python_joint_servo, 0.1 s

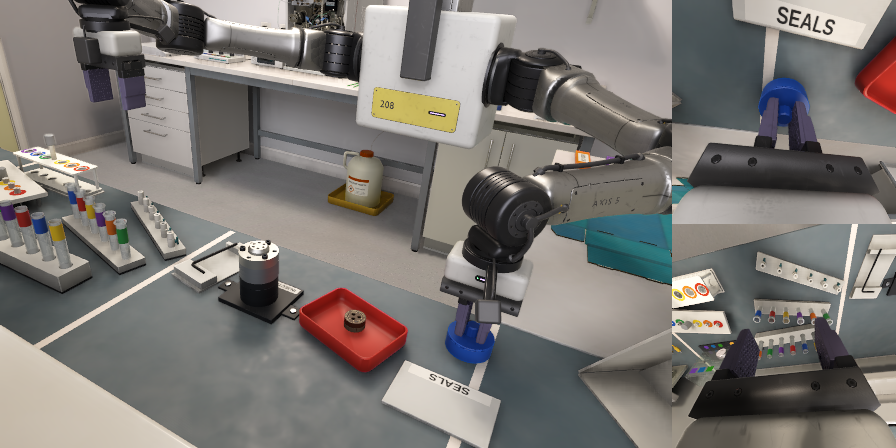R joints 97 44 -80 77 92 -106 32, 604 -325 238, 0 0 -100, -4 100 0, 70. L joints 80 49 -86 91 83 -86 44, 568 303 39, 0 0 -100, 4 -100 0, 16. Torso joints 222. Base. Camera 1070 363 414, -78 -43 -46, -51 86 6
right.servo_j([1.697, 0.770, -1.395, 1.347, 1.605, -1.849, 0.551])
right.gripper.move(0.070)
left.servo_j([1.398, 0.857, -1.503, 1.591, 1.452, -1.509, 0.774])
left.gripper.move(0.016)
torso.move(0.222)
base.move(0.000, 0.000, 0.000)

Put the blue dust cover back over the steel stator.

left.servo_j([1.408, 0.855, -1.498, 1.591, 1.459, -1.522, 0.774])
left.gripper.move(0.000)
